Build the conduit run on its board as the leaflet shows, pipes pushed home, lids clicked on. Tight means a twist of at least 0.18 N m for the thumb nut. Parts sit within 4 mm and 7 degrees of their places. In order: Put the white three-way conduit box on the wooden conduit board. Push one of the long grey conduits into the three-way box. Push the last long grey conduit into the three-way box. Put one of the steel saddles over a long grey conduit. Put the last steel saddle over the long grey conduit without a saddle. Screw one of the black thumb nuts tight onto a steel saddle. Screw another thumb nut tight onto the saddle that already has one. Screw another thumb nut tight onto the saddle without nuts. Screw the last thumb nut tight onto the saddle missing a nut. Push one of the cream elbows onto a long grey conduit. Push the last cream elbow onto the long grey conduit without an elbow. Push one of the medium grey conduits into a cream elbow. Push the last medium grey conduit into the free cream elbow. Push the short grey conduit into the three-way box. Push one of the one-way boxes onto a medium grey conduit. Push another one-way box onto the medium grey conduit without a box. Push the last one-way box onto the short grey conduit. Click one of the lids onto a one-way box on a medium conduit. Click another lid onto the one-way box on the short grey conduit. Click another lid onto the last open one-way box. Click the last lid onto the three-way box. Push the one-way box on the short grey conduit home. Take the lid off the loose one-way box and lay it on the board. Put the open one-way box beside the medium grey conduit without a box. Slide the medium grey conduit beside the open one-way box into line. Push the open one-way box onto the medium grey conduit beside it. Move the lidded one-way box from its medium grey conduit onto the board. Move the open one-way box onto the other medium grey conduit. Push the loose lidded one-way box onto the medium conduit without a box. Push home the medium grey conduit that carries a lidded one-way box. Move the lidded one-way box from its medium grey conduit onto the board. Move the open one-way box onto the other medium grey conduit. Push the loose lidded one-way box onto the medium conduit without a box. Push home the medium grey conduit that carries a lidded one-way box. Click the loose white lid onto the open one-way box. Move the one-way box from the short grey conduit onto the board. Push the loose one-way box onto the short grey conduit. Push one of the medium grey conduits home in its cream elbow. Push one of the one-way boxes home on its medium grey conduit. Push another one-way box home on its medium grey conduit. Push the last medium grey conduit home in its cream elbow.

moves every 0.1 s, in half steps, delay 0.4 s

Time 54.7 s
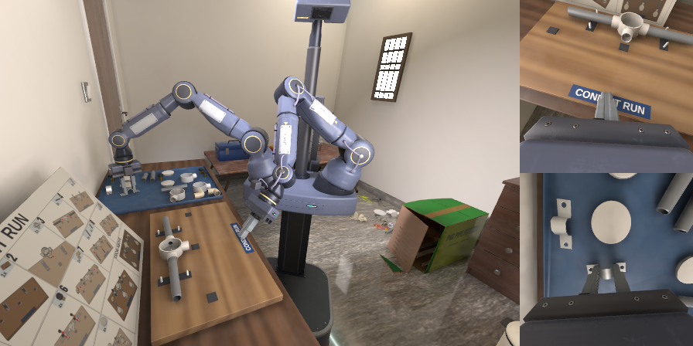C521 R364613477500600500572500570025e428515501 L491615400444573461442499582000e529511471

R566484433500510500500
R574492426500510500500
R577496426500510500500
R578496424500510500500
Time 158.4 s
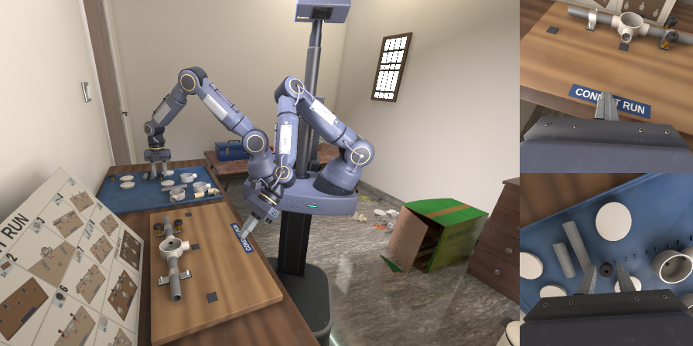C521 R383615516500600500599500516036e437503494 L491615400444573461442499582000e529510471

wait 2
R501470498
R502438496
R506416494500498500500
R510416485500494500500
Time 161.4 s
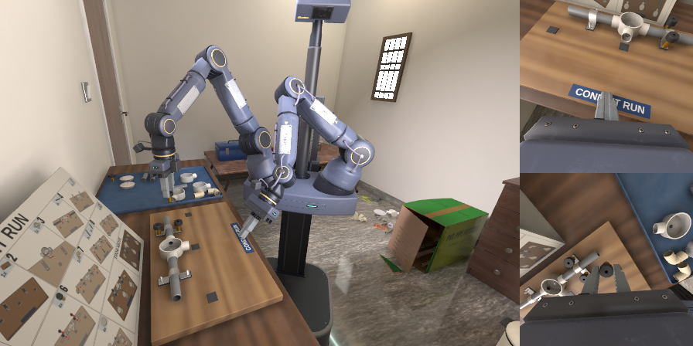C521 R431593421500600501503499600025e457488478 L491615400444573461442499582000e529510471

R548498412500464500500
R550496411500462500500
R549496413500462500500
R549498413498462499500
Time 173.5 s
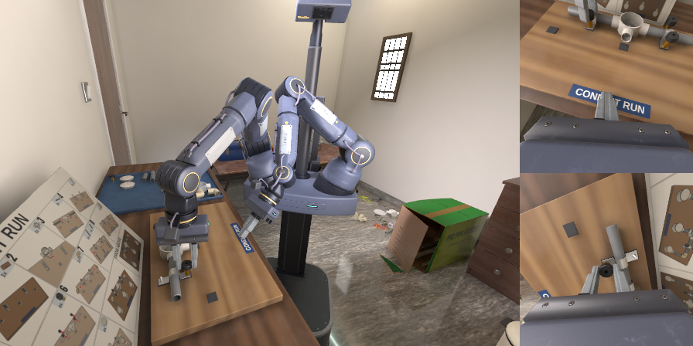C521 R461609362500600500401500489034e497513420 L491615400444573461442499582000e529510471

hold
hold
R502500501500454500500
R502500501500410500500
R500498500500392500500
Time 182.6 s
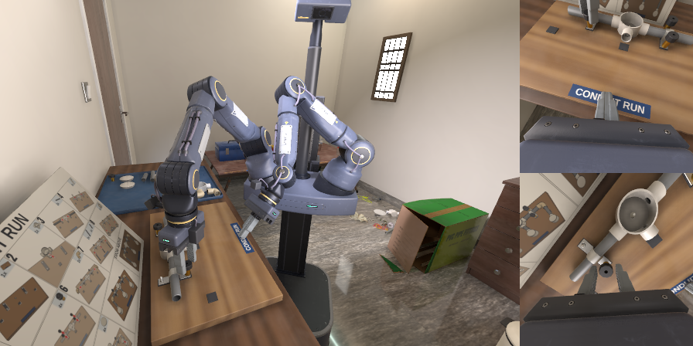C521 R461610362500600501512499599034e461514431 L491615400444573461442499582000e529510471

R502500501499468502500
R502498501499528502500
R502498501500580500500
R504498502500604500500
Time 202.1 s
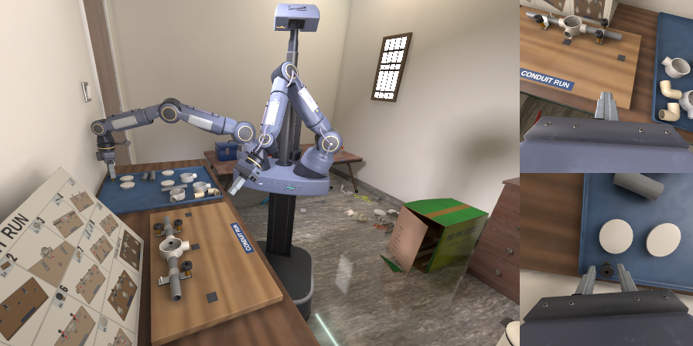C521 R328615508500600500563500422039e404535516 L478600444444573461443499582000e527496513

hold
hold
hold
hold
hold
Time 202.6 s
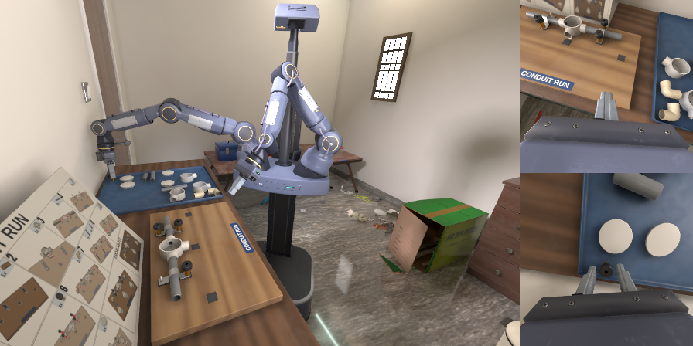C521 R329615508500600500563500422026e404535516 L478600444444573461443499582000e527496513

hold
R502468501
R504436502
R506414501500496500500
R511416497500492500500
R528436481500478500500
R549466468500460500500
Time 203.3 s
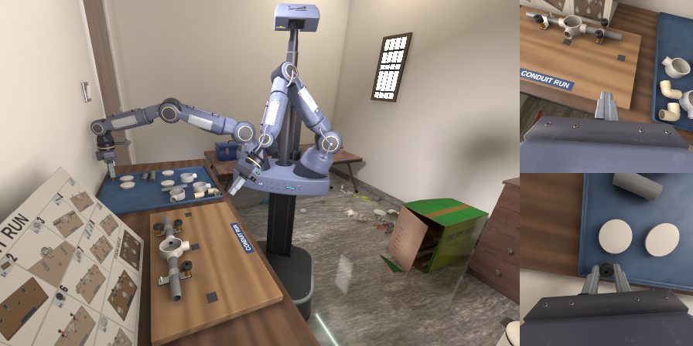C521 R328608508500600500563500422026e405532516 L478600444444573461443499582000e527496513

R569486458500444500500
R580492448500432500500
R582496445500430500500
R582496445500430500500
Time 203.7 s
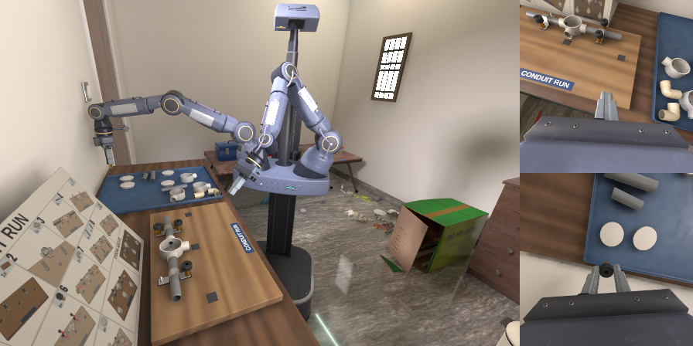C521 R334595504500600500575500434026e411521515 L478600444444573461442499582000e527496513

R584496446500430500500
R581496446501432498500
R582496445501430498500
R581496446500430500500
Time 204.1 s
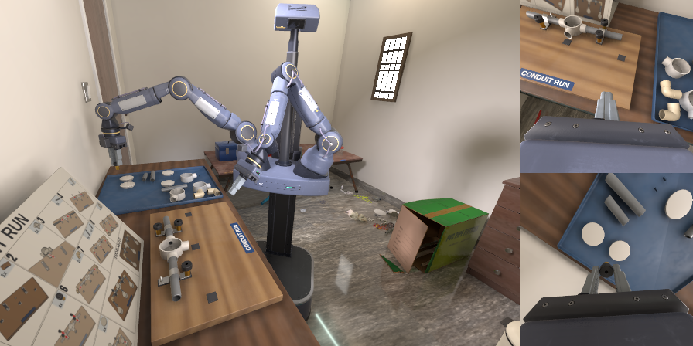C521 R351595491499600500598501481026e421506514 L478600444444573461442499582000e527496513

R582496445500430500500
R581494446500432500500
R581494446500432500500
R574496451500436500500
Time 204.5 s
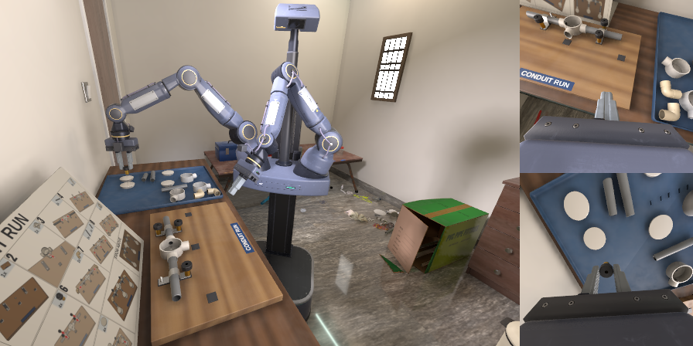C521 R366594481500600500596500526026e429499514 L478600444444573461443499582000e527496513

R557496463500452500500
R538498475498468499500
R523498487498482499500
R513498493500492500500
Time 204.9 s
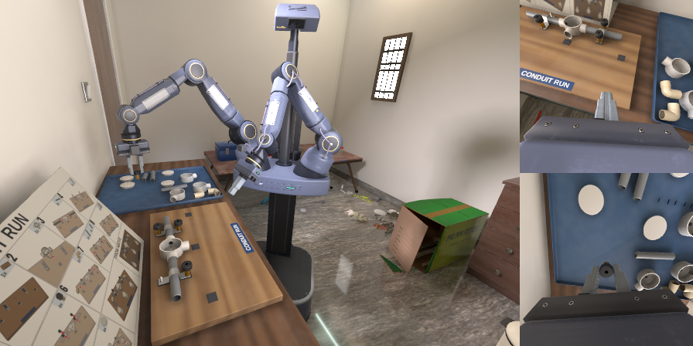C521 R385594467499600500566500575026e433495514 L478600444444573461442499582000e527496513

R505498498500498500500
hold
R503498504500500500500
hold
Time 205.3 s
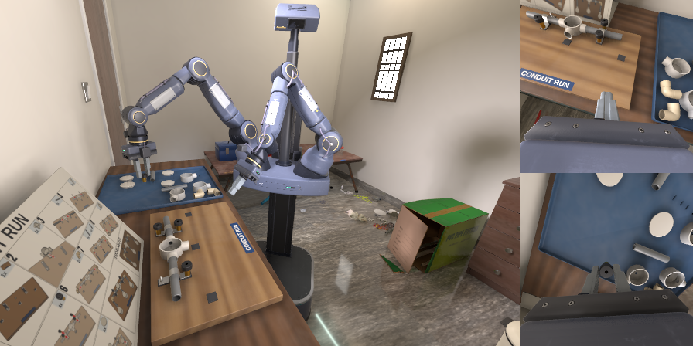C521 R390594463500600500553500585026e434494514 L478600444444573461443499582000e527496513

B501500500
B506504500
B515511500
B525518500
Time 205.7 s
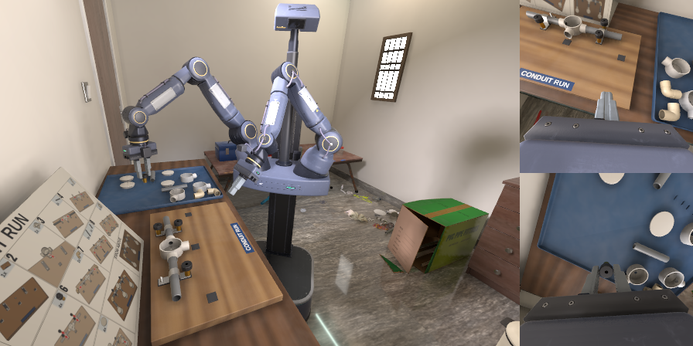C521 R390594463500600500553500585026e434494514 L478600444444573461443499582000e527496513

B534524500
R502498496 B542530500
B548534501
B552536501
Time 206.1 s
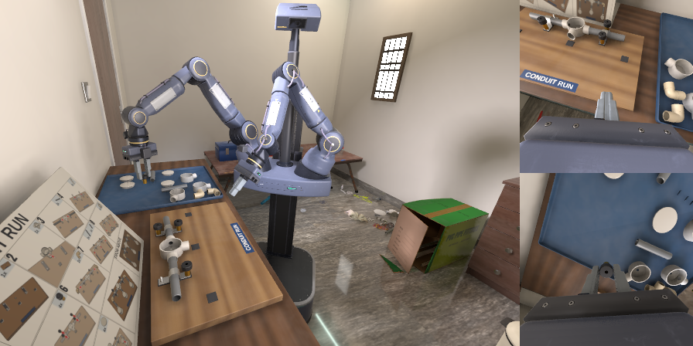C521 R394594454500600500553500585026e437494507 L481600436444573461442500582000e530496506

B552536501
B550535500
B548534500
B542530500
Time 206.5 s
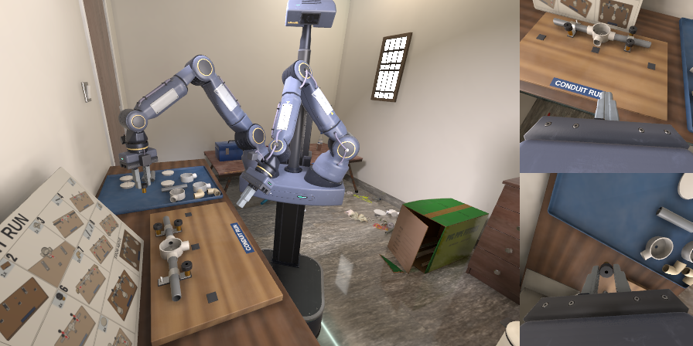C521 R404594430500600500553500585026e447494484 L492600411444573461442499582000e540496484

B534524501
B524517501
B514510500
hold
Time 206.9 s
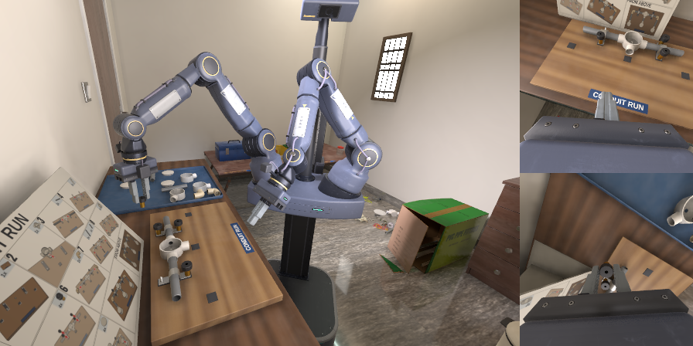C521 R414594407500600500553500585026e456494461 L501600389444573461442499582000e549496461

hold
hold
hold
hold
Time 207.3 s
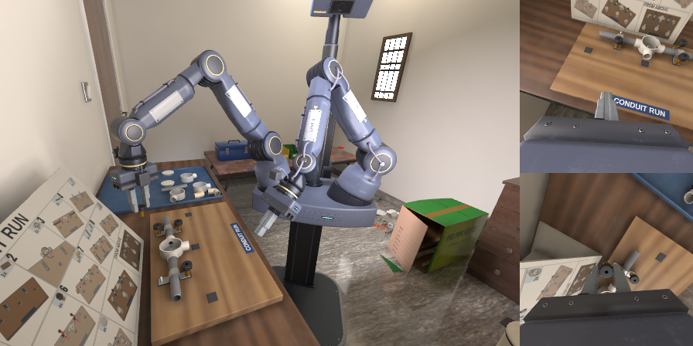C521 R416594402500600500552500585026e460494453 L503600383444573461442499582000e553496453

hold
hold
R518498480500482500500 L487498527501500498500
R535496456500464500500 L470498554502500496500
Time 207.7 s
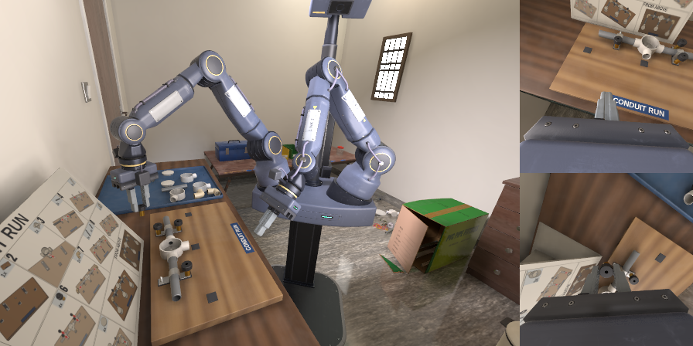C521 R416594402500600500552500585026e460494453 L503600384444573461442499582000e553496453

R548496437500448500500 L459502571502500496500
R557494424500438500500 L455510574503500495500
R559496421499436502500 L463534551
R560496419499434502500 L474554522501500498500
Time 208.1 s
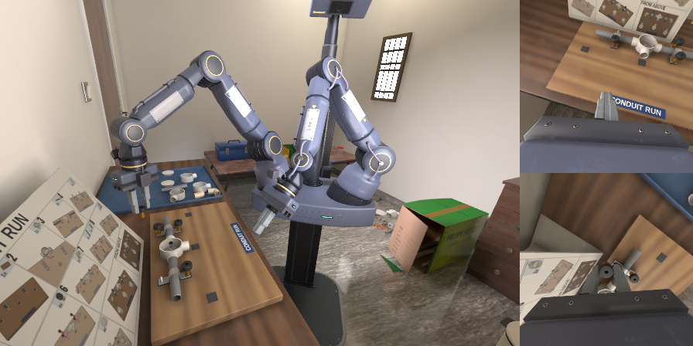C521 R420594395500600500536500593026e460495451 L499600391446575462442500582000e554495456

R560496419500434500500 L485560506
R561496417498434499500 L492548498
R559496421498436499500 L499530497
R556498426500438500500 L500516500
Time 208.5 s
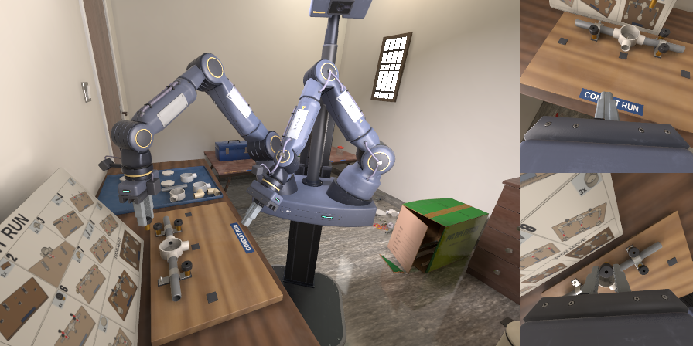C521 R431593380499600500494500600026e459498443 L492607400448576462442500581000e549500463

R546508441499450502500 L504510502
R535520457497464501500 L507510504
R520538476498480499500 L511514506
R507550490500492500500 L512520507
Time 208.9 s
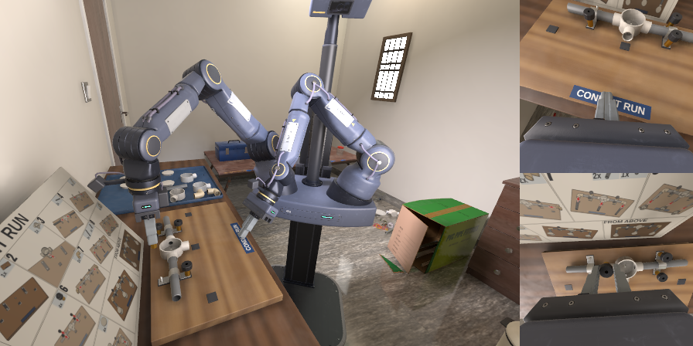C521 R444593360500600500443500582026e460504432 L490615400447576463442500582000e542508465

R502540501 L517524507
R501522503 L520530509
R502508501 L522532510
R502502501
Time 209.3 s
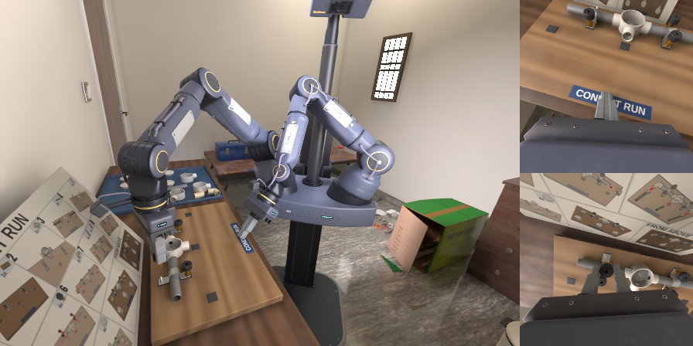C521 R447602355500600500433500574026e459510426 L490615400446575462442499582000e541510468

L522534510
R502498501
hold
hold
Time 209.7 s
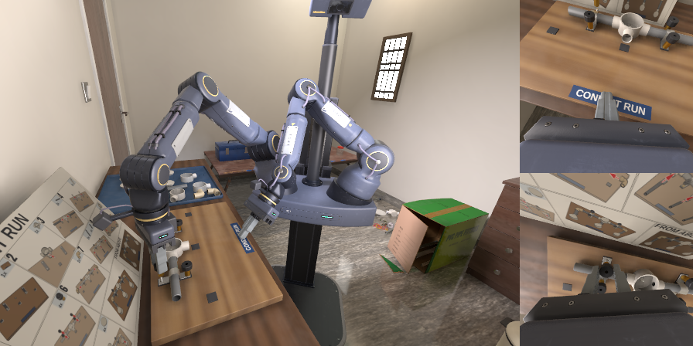C521 R447605355500600500433500574026e459511425 L491615400444573461442499582000e540512470

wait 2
R501498503
hold
R501498503
hold
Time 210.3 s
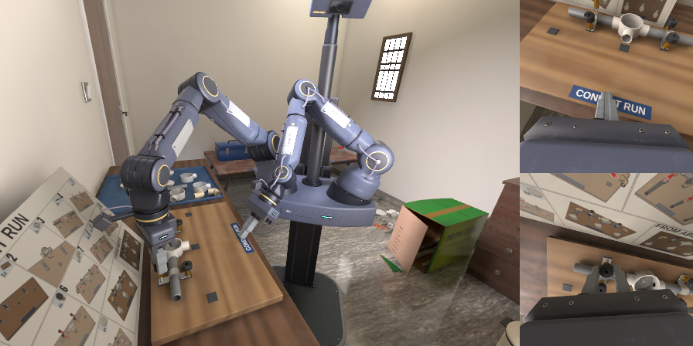C521 R447605355500600500433500574026e459511425 L491615400444573461442499582000e540512471

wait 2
R502506501
R501514503
R503514504
R504510502
R502506501
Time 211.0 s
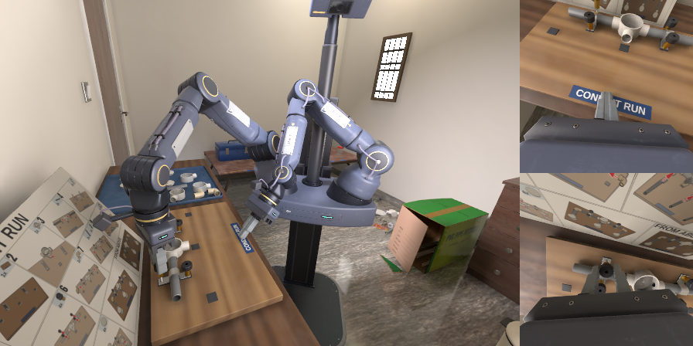C521 R447605356500600500433500574026e459511425 L491615400444573461442499582000e540512471

R502504501
R502500501500500500500
hold
hold
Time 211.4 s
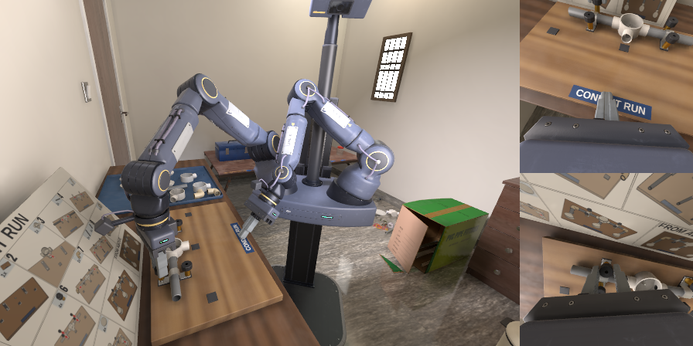C521 R447608356500600500433500574026e458513424 L491615400444573461442499582000e540512471

R503498504500544500500
R503498504500586500500
R503498504501604498500
R503498504501604498500
R503498504502604501500
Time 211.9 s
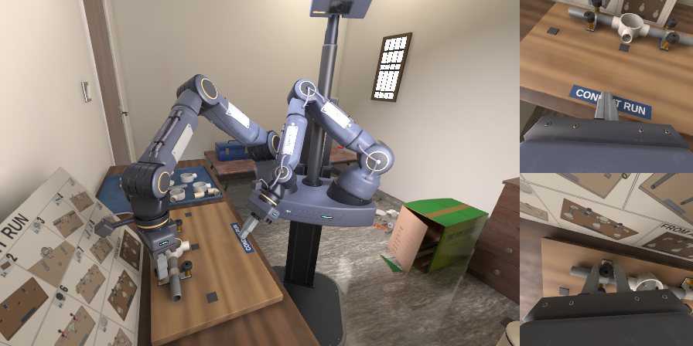C521 R447609356500600500442500582026e459512424 L491615400444573461442499582000e540512471

R503498504502604501500
R503498504500602500500
R503498504500602500500
R503498504502604501500
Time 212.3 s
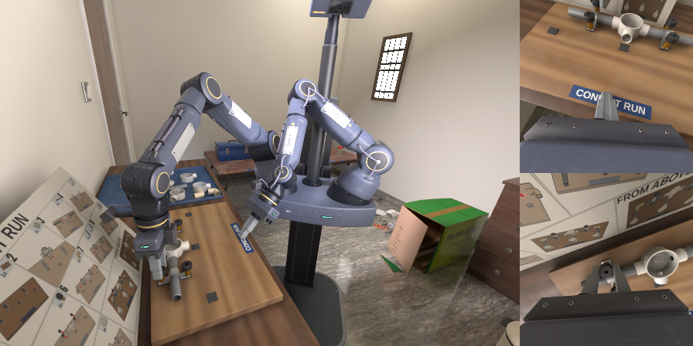C521 R447609356500600500507500600026e463510422 L491615400444573461442499582000e540512471

R503498504502606501500
R503498504500602500500
R503498504500604500500
R503498504501602498500
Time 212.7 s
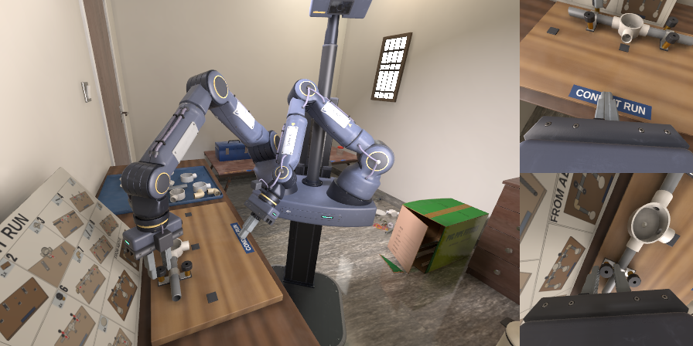C521 R447609356500600500575500566026e468508419 L491615400444573461442499582000e540512471

R503498504501604498500
R504498502500604500500
R504498502500604500500
R504498502501604498500
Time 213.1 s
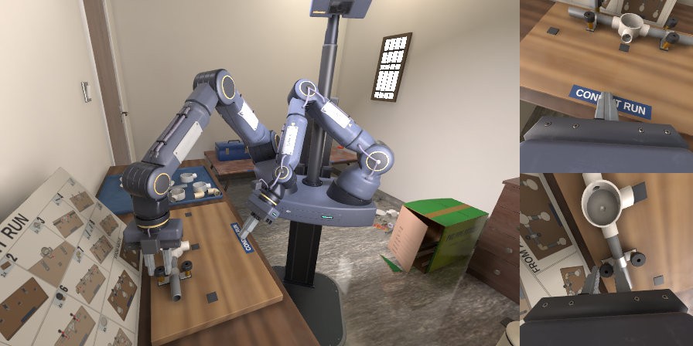C521 R447609356500600500599500486026e473507417 L491615400444573461442499582000e540512471

R504498502501606498500
R504498502500602500500e533506481
R504498502500602500500
R504498502500604500500
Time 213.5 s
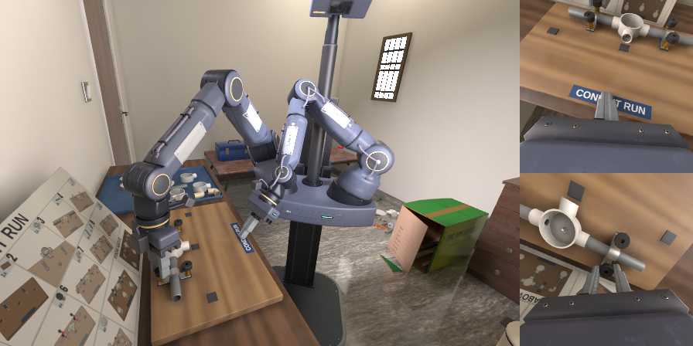C521 R447609356500600500568500426026e479507414 L491615400444573461442499582000e540512471

R504498502500604500500
R501498503500604500500
R501498503500604500500
R501498503502602501500
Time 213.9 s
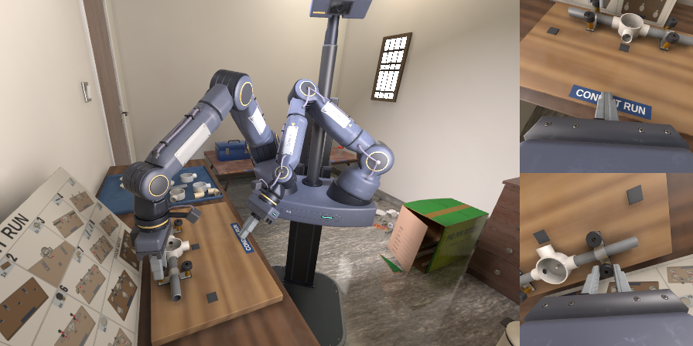C521 R447609356500600500497500400026e486508410 L491615400444573461442499582000e541512471

R501498503502602501500
R501498503502602501500
R501498503502596501510
R501498503500570500508
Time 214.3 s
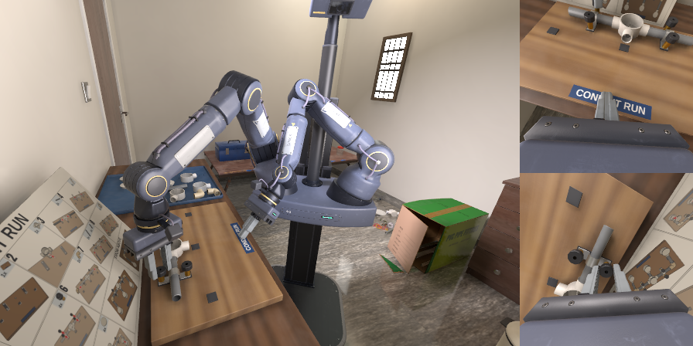C521 R447609356500600500421500439026e491510407 L491615400444573461442499582000e541512471

R501498503500542500500
R504498502502518501500
hold
hold
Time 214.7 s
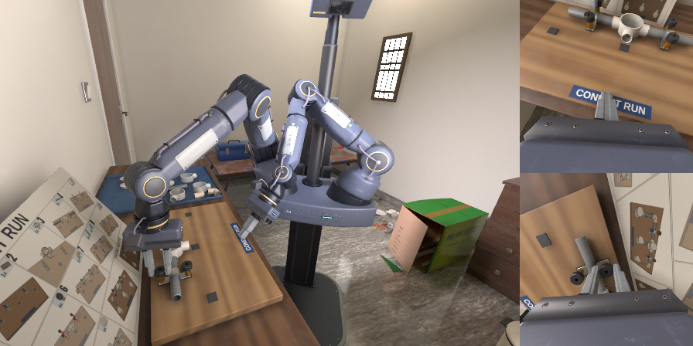C521 R447609356500600499400500501033e496512404 L491615400444573461442499582000e541512471

hold
hold
hold
R502500501500456500500
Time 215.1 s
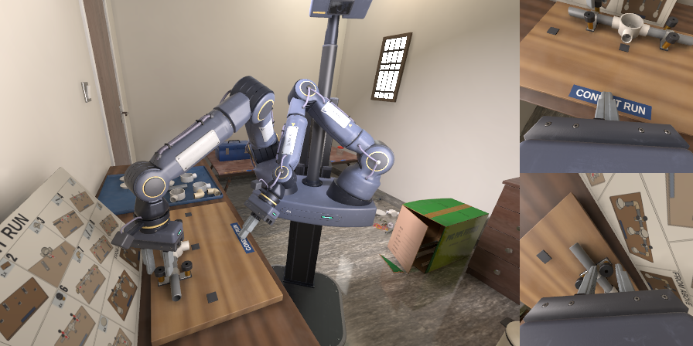C521 R447609356500600500400500510034e497513404 L491615400444573461442499582000e541512471

R502500501500410500500
R501498503500392500500
R502496501500392500500
R502498501498394499500e475490512
R502498501498394499500
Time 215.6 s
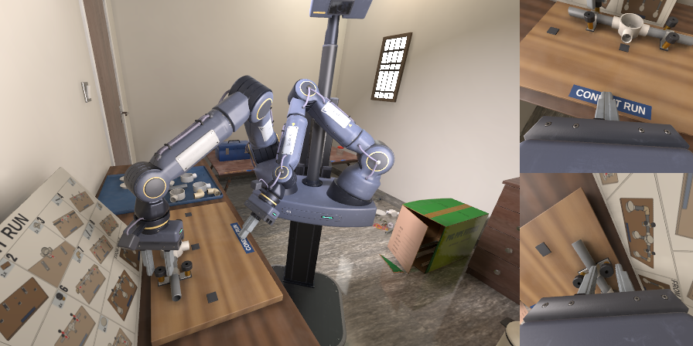C521 R447609356500600500406500467034e494512405 L491615400444573461442499582000e541512471

R502498501500394500500
R502498501500392500500
R502498501500392500500
R502498501500392500500
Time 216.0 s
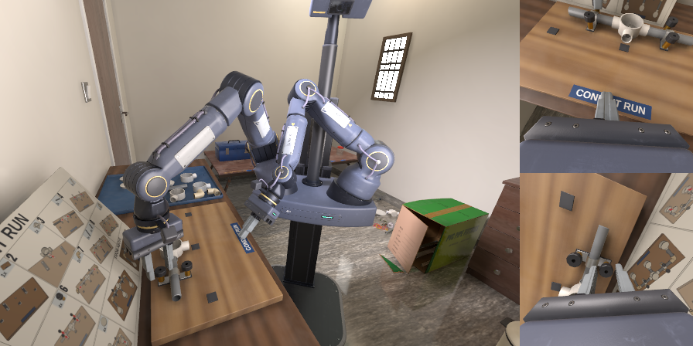C521 R447609356500600500458500409034e489509408 L491615400444573461442499582000e540512471

R504498502500392500500
R503498504500394500500
R502498501500394500500
R502498501500392500500
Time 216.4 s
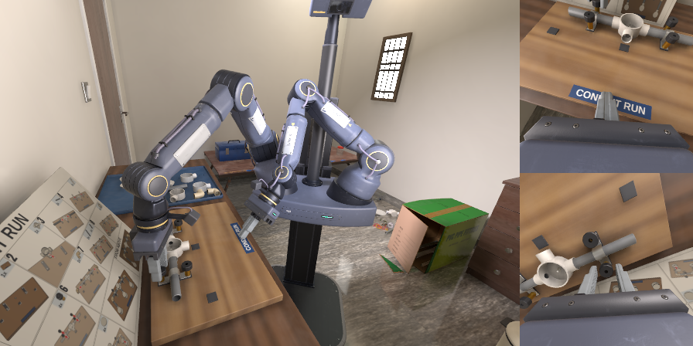C521 R447609356500600500528500404034e482508411 L491615400444573461442499582000e540512471

R502498501498394499500
R504498502498392499500
R504498502499392502500
R502498501499394502500
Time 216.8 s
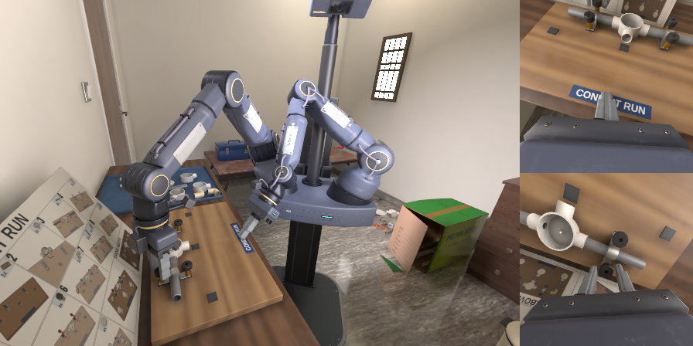C521 R447609356500600500589500454034e476508415 L491615400444573461442499582000e540512471

R502498501500392500500
R501498503500394500500
R502498501500394500500
R504500502500392500500
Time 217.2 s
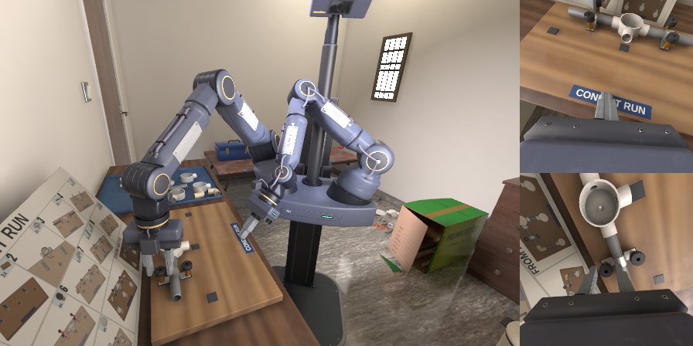C521 R447609356500600500595500533034e470508418 L491615400444573461442499582000e540512471

R504500502500392500500
R502498501500394500500
R502498501498392499500
R502498501498398499489
